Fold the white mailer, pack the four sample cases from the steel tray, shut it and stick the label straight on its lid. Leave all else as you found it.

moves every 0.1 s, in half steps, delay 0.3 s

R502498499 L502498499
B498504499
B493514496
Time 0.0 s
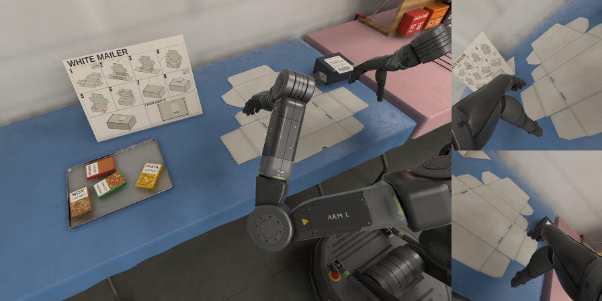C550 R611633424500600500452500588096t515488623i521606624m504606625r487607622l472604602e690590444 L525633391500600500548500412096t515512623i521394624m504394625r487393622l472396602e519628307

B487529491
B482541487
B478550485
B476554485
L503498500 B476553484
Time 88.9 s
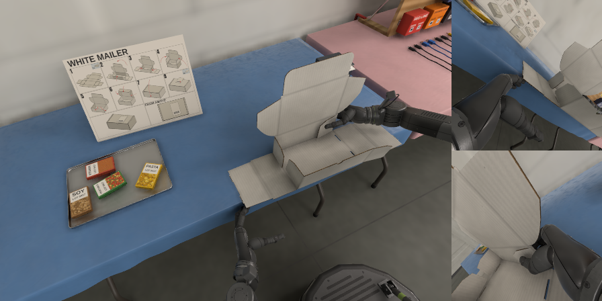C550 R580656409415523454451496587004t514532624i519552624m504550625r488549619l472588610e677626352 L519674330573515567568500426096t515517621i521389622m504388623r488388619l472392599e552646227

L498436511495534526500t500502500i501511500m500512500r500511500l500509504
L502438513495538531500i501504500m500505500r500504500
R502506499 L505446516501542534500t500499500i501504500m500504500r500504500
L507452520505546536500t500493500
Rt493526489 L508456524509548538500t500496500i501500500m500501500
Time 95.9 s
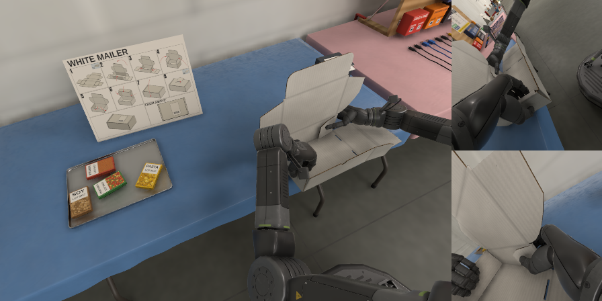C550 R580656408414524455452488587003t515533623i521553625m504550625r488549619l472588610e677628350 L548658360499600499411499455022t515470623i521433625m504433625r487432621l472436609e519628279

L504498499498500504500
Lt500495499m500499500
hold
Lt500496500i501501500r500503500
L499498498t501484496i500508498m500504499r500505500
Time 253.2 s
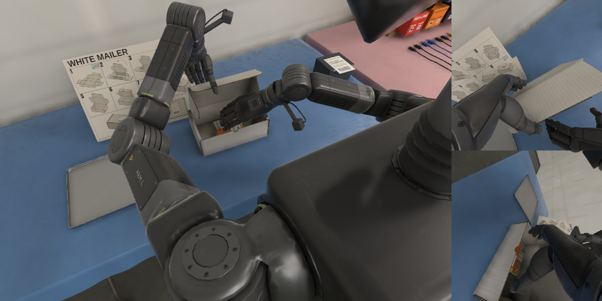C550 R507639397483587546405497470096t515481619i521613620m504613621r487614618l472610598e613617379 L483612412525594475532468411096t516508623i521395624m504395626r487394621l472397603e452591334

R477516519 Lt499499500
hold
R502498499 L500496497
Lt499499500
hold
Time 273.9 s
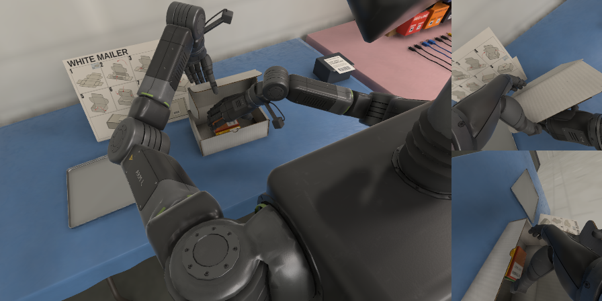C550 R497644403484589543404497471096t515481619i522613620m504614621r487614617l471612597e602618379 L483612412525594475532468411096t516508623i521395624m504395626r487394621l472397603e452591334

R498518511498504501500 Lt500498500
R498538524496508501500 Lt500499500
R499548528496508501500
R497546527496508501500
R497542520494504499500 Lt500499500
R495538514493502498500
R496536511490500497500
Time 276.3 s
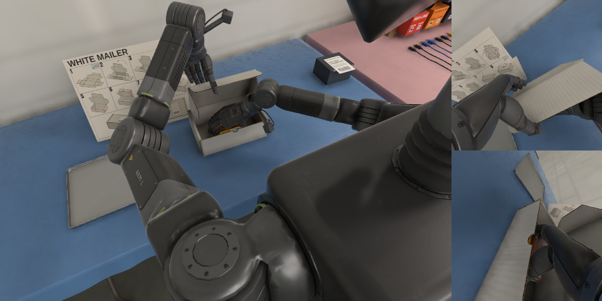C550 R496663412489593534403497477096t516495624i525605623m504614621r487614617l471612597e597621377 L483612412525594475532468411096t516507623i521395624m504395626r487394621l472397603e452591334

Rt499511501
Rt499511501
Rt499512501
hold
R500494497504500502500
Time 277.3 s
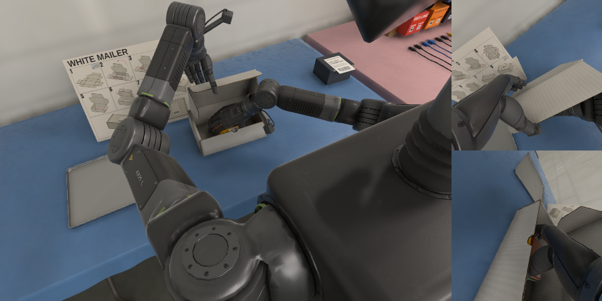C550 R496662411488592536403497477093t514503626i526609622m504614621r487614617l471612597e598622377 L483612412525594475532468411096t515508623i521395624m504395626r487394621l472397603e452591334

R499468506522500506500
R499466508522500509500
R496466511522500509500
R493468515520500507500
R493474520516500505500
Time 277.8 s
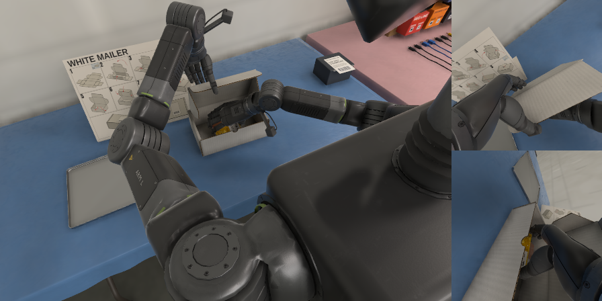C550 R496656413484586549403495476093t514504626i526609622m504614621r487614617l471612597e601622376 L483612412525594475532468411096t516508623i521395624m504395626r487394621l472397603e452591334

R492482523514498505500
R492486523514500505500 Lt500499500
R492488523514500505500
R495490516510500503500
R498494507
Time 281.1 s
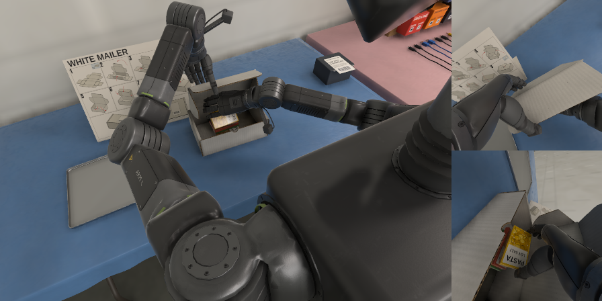C550 R492647422477571567404492475093t514504626i526609622m504614621r487614617l471612597e600622376 L483612412525594475532468411096t516509623i521395624m504395626r487394621l472397603e452591334

R500498500504500502500 Lt500499500
R500500503507500502500
R501506502508500504500
R501510502508500504500 Lt499498500
R499514506507500502500
R496512511507500502500
R495518514506500501500
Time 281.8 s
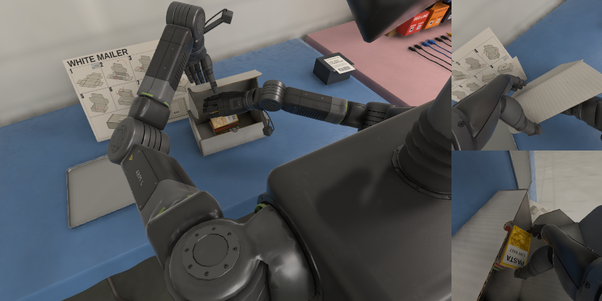C550 R492648422475567570404491474093t514504626i526609622m504614621r487614617l471612597e601623376 L483612412525594475532468411096t516508623i521395624m504395626r487394621l472397603e452591334

R495520514
R497520512 Lt500499500
R499518508
R500514503497500500500
R500510497
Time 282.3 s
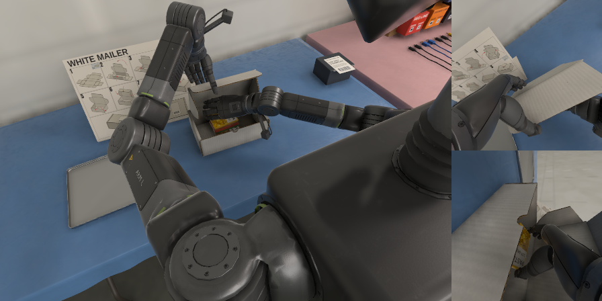C550 R491653426474564572404491474093t513504626i526609622m504614621r487614617l471612597e600625374 L483612412525594475532468411096t515508623i521395624m504395626r487394621l472397603e452591334

R501502492494500499500
R503500488493500498500
R505498486493500498500
R505498486493500498500
R503498490
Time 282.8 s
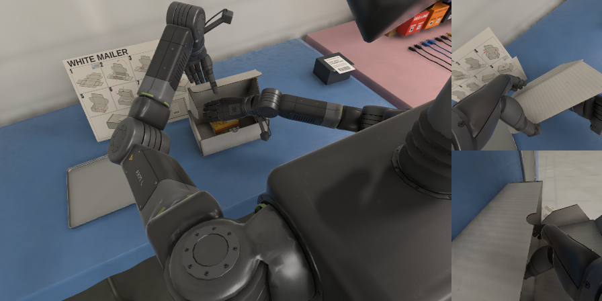C550 R491656426475567570404491474093t513504626i526609622m504614621r487614617l471612597e599625374 L483612412525594475532468411096t515508623i521395624m504395626r487394621l472397603e452591334

hold
hold
hold
hold
hold
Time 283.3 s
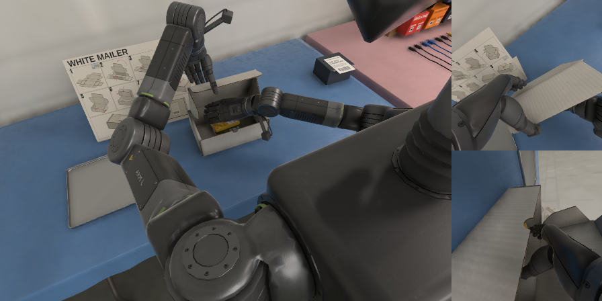C550 R492656424476569568404492475093t513504626i526609622m504614621r487614617l471612597e600624375 L483612412525594475532468411096t515508623i521395624m504395626r487394621l472397603e452591334

hold
hold
hold
hold
Lt501499500
hold
hold
hold
hold
hold
hold
hold
Lt500500501
hold
Lt499499500
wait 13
Rt501508501i499494502
Rt501503500i500498501
Rt500499500i500501500
Ri500501499m500501499r500501499l500501499
Rt500498500i500501498m500503498r500503498l500502498 Lt500500501
Rt500498500i500502498m500504498r500504498l500503497
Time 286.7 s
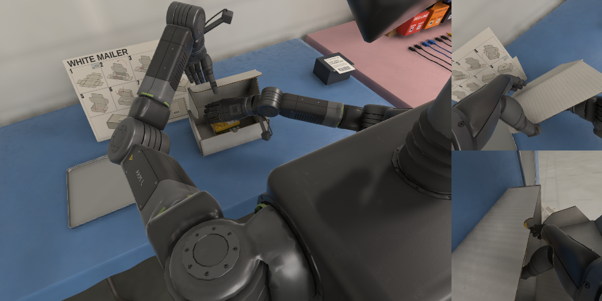C550 R492656424476569568404492475094t513503626i527610621m504614621r487614617l471612597e600624375 L483612412525594475532468411096t515507622i521395624m504395626r487394621l472397603e452591334

Rm500501499r500501499l500503498
Rt501495499i499502500m500499501r500498501l499502498
Rt501487496i497501500m500497502r500497502l499499501
Rt502486496i496500501m500496503r500496503l500497503
Ri496498502m500496503r500496503l501496503
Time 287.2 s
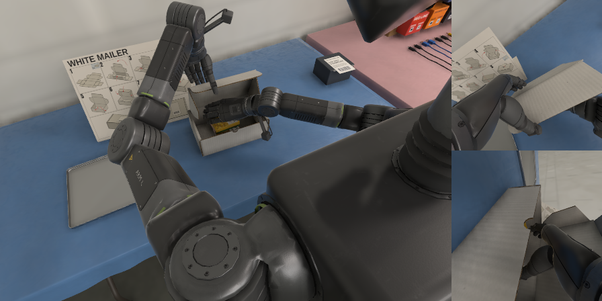C550 R492656424476569568404492475096t513500626i527613619m504617619r487617615l472613596e600624375 L483612412525594475532468411096t515509623i521395624m504395626r487394621l472397603e452591334

Rt501494498i497497502m500496502
R500496497i498496502r500498501
R503484488
R506470478497500500500 Lt501498500
R511460462493500498500
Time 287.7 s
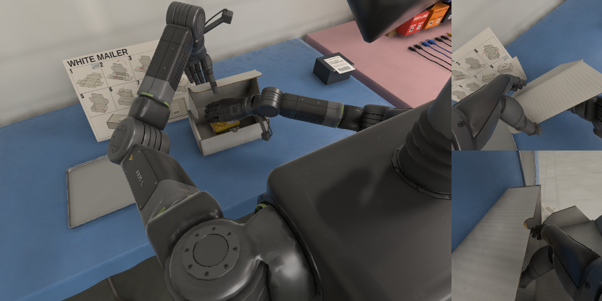C550 R492656424476569568404492475096t515485622i522611621m504611623r487612619l472609599e600624375 L483612412525594475532468411096t515509623i521395624m504395626r487394621l472397603e452591334

R516456451486500495500
R520454440482500493500
R525452437482500493500
R541452435482500493500
R560452436481500494500t500499500
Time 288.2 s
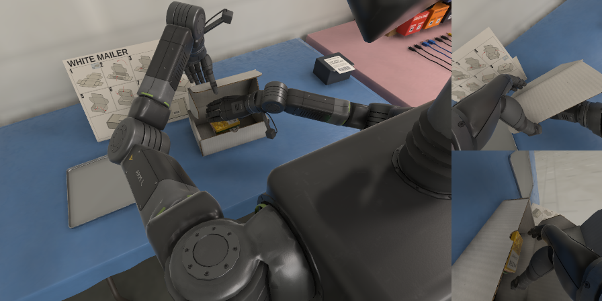C550 R495648415478574563403492475096t515484621i521609622m504610623r487611619l472609599e602624375 L483612412525594475532468411096t516508623i521395624m504395626r487394621l472397603e452591334

R576454444481502494500
R581460455481502494500
R591472478478500494500 Lt499498500
R600486501476500495500
R606492516475502496500
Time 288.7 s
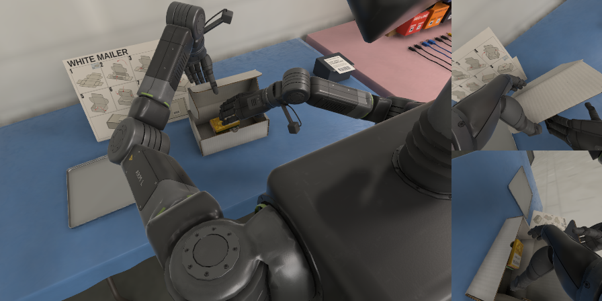C550 R509637400482584551403494477096t515483621i521609622m504610623r487611619l472609599e612620376 L483612412525594475532468411096t516508623i521395624m504395626r487394621l472397603e452591334

R603494518474502499500
R588502532472498503500 Lt500499501
R567516550472492509500
R543528572471486514500
R529536586470482520500
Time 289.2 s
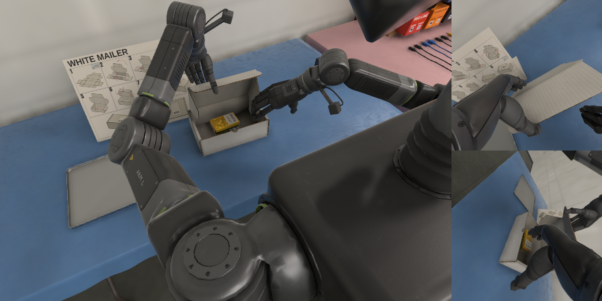C550 R535634401485593532403492478096t515483621i521609622m504610623r487611619l472609599e635611374 L483612412525594475532468411096t515507623i521395624m504395626r487394621l472397603e452591334

R520538585471480521500
R518536581474480522500
R516532573477482519500 Lt501498500
R513528558481486514500
R511522549483488510500
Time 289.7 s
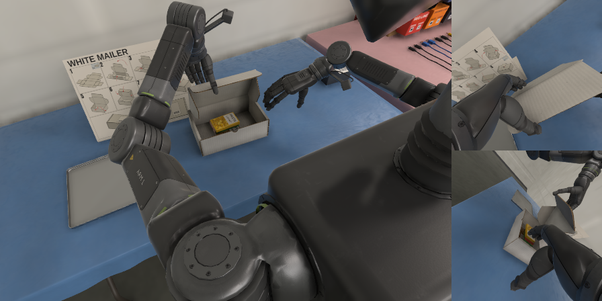C550 R544643420468595503410470469096t515483621i521609622m504610623r487611619l472609599e635611374 L483612412525594475532468411096t515508623i521395624m504395626r487394621l472397603e452591334

R510520544484490509500
R507512527492494506500
R503504508498498501500
hold
R500498497
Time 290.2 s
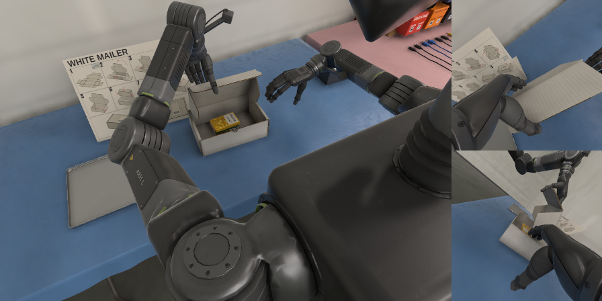C550 R546650434457588482419453466096t515483621i521609622m504610623r487611619l472609599e614610383 L483612412525594475532468411096t516507623i521395624m504395626r487394621l472397603e452591334

hold
hold
hold
hold
hold
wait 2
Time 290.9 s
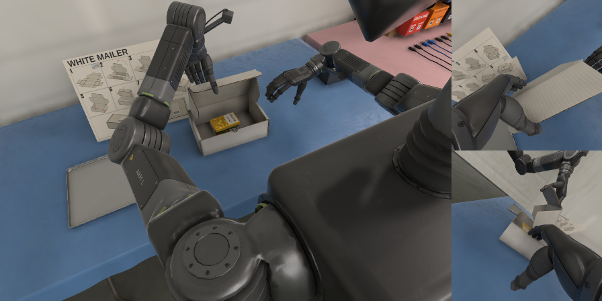C550 R547650434457588482419453465096t515483621i521609622m504610623r487611619l472609599e612609384 L483612412525594475532468411096t516507623i521395624m504395626r487394621l472397603e452591334

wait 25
L499498496
L501498492 B502500500
L503498488 B505500500
L505498486 B507500500
L505500484t500501501 B508500500
L506498478t500501500 B510500500
L508498474 B512500500
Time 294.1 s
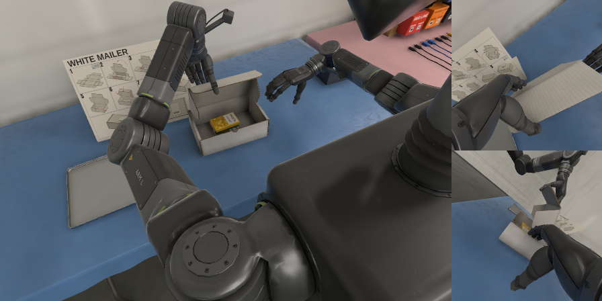C550 R546650435457588482419453465096t515483621i521609622m504610623r487611619l472609599e612609385 L484612411525594475532468411096t516507623i521395624m504395626r487394621l472396603e451591335

L510498473t500498500 B513500500
L510498470 B514500500
L511498467t500498501 B515500500
L512498466 B516500500
L513498468 B517500500
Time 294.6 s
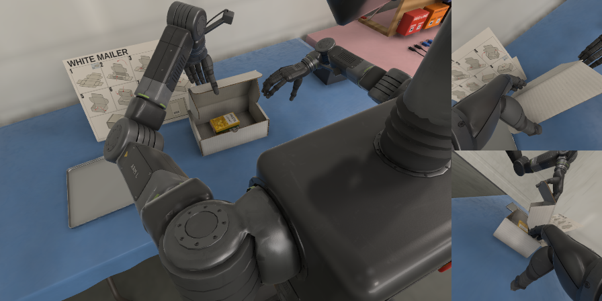C550 R544650441457588482419453465096t515483621i521609622m504610623r487611619l472609599e609609390 L484612411525594475532468411096t516508623i521395624m504395626r487394621l472396603e447594338

L512498466 B517500500
L511498467t500499499 B516500500
L511498467 B516500500
L512498469t500499500 B515500500
L511498472t499499501 B514500499
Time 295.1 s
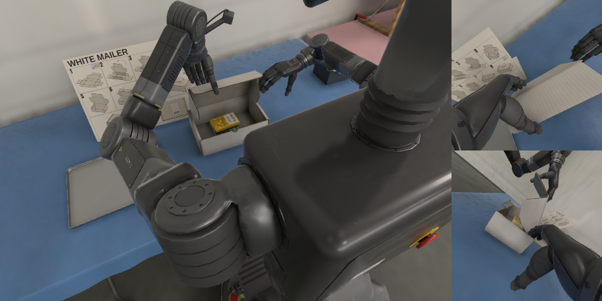C550 R540650449457588482419453465096t515483621i521609622m504610623r487611619l472609599e606609397 L484612411525594475532468411096t516508624i521395624m504395626r487394621l472396603e442597342

L510498473 B513500499
L508496474 B512500500
L506498478 B510500501
L505498484t501499500 B508500500
L505498486 B506500500
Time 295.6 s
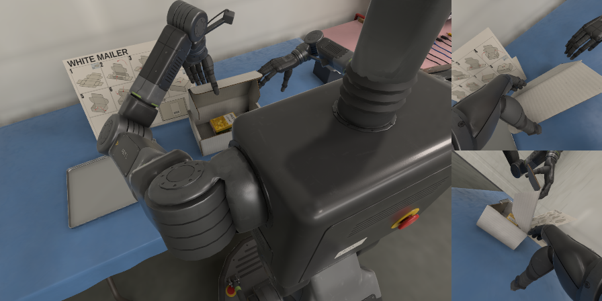C550 R538650455457588482419453465096t515483621i521609622m504610623r487611619l472609599e603609404 L484612411525594475532468411096t515508624i521395624m504395626r487394621l472396603e438600348

L503498490 B504500500
hold
L499498496
Lt500499500
hold
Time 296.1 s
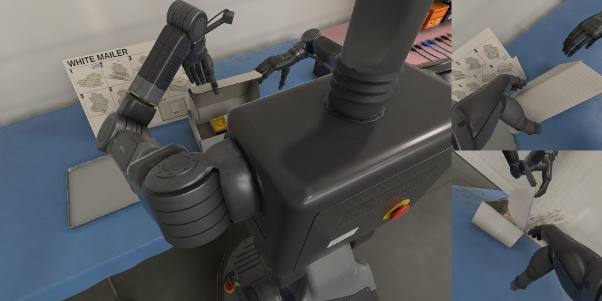C550 R536650459457588482419453465096t515483621i521609622m504610623r487611619l472609599e601609408 L484612411525594475532468411096t515508623i521395624m504395626r487394621l472396603e436601350

hold
hold
Lt500499500
hold
hold
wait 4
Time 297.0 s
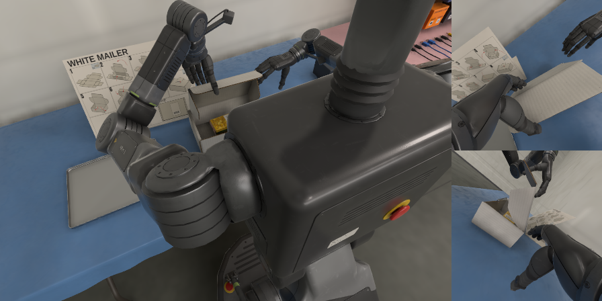C550 R536650458457588482419453465096t515483621i521609622m504610623r487611619l472609599e601609408 L484612411525594475532468411096t515507623i521395624m504395626r487394621l472396603e436601350

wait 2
R471500501t500502501r500499501l500499501
R441504501t500508503i500494503m500494503r500493502l500494504 Lt501499500
R413508490t500514503i500489503m500489502r500488502l500490506
R403512477500500500500t500513502i500488503m500489502r500488501l500490506
R395512466r500494500 Lt500499501
R390514459t500501500i500495500m500494500r500495500l500496502
R389514458t501500500i500499500m499500500
